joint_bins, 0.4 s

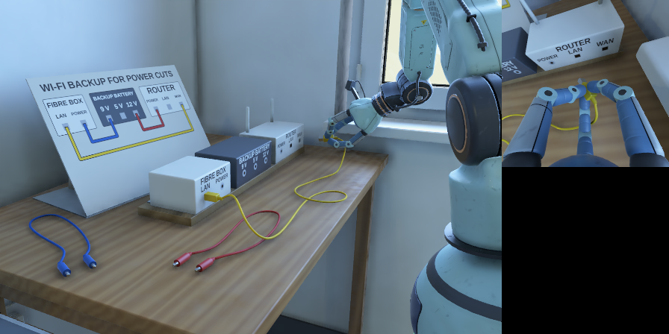R joints 71 40 102 90 57 -3, 331 -490 862, 80 -3 -59, -44 -71 -55, 6, tips 0 -7 143, 12 5 145, -11 5 144. Torso joints 185. Base. Camera 3 685 1144, 41 -86 -29, -90 -43 0

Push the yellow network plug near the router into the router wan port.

119 134 152 222 135 7 34 129 127 128 128 128 128 128 128 128 128 128 128 128
